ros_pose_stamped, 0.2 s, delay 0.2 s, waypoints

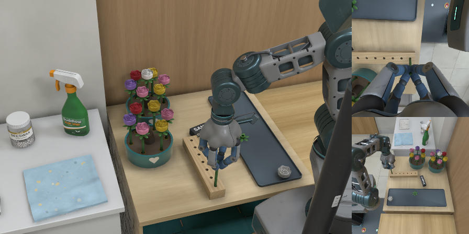R 297 243 134, 0 0 -100, -73 68 0, 3, tips 0 -11 158, 11 0 158, 0 12 158, -11 0 157. Base. Camera -561 643 1059, 74 -24 -63, -29 -96 2
pose: {position: {x: 0.2966, y: 0.2427, z: 0.1338}, orientation: {x: 0.399, y: -0.917, z: 0.002, w: 0.001}}
gripper: {position: 0.0034}
thumb: {thumb_x: 0.0000, thumb_y: -0.0107, thumb_z: 0.1576}
index: {index_x: 0.0115, index_y: 0.0000, index_z: 0.1576}
middle: {middle_x: 0.0000, middle_y: 0.0117, middle_z: 0.1579}
ring: {ring_x: -0.0113, ring_y: 0.0000, ring_z: 0.1572}
base: {forward: 0.0000, left: 0.0000, turn_left: 0.000}

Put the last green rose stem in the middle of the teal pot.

pose: {position: {x: 0.2998, y: 0.2429, z: 0.1682}, orientation: {x: 0.399, y: -0.917, z: 0.001, w: 0.001}}
gripper: {position: 0.0005}
thumb: {thumb_x: 0.0000, thumb_y: -0.0066, thumb_z: 0.1554}
index: {index_x: 0.0049, index_y: 0.0000, index_z: 0.1546}
middle: {middle_x: 0.0000, middle_y: 0.0037, middle_z: 0.1540}
ring: {ring_x: -0.0048, ring_y: 0.0000, ring_z: 0.1539}
base: {forward: 0.0000, left: 0.0000, turn_left: -0.001}
